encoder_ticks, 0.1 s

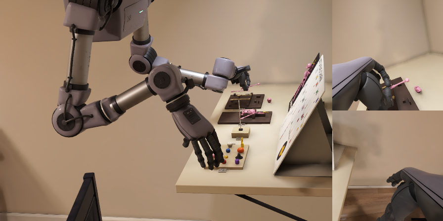R joints -20 10 136 0 -90 40, 326 -305 162, -8 23 -97, 84 -50 -19, 96, tips 15 -12 123, 26 105 124, 5 106 125, -16 106 122, -40 102 103. L joints -17 21 92 -43 -72 120, 345 546 82, 32 36 -88, 9 -93 -35, 0, tips 16 -36 109, 21 -51 110, 5 -45 63, -12 -43 56, -28 -40 51. Torso joints 690. Base. Camera 626 -1579 724, -28 91 -32, 96 25 -11
1823,2160,3595,2047,1020,2504,96,15,-12,123,26,105,124,5,106,125,-16,106,122,-40,102,103,1851,2286,3099,1562,1228,3411,0,16,-36,109,21,-51,110,5,-45,63,-12,-43,56,-28,-40,51,690,0,0,2048

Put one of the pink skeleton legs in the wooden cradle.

1823,2160,3595,2047,1021,2504,96,15,-12,123,26,105,124,5,106,125,-16,106,122,-40,102,103,1821,2232,3170,1562,1193,3352,0,17,-42,106,21,-46,106,5,-45,62,-12,-43,56,-28,-40,51,690,0,0,2048
